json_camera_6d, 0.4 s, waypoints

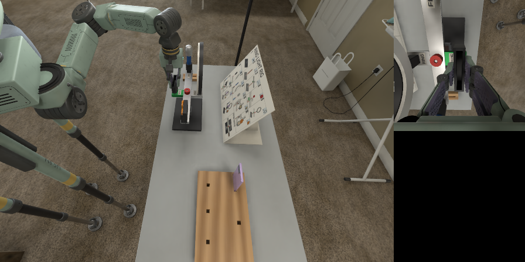R -98 -214 768, -2 54 84, -100 -4 0, 17. Base. Camera 1475, 2 -54 -84
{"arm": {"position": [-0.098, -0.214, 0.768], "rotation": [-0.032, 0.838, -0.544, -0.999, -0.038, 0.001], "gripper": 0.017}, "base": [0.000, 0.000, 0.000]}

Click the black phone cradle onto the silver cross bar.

{"arm": {"position": [-0.098, -0.207, 0.780], "rotation": [-0.033, 0.839, -0.544, -0.999, -0.038, 0.002], "gripper": 0.000}, "base": [0.000, 0.000, 0.000]}
